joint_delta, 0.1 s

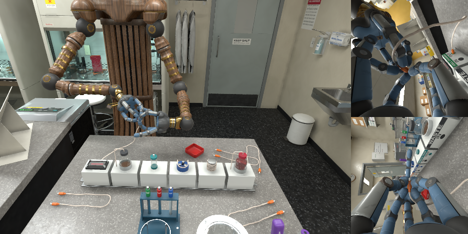R joints 37 50 -119 117 -29 -53 -57, 588 178 238, 73 62 -28, -60 38 -70, 18, tips 0 -18 179, 19 0 178, 0 19 178, -19 0 179. L joints 73 25 -74 78 121 -87 -82, 621 181 230, 11 -99 10, -20 -13 -97, 0, tips 0 10 161, 116 0 177, 0 -9 161, -115 0 177. Torso joints 490. Base. Camera 1661 394 812, -88 0 -47, -1 100 2

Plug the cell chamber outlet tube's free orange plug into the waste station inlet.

R500500500500500500500492t500505500i496500501m500496501r505500500 Lt500498498i500500500m499504498r499500499 B500500500
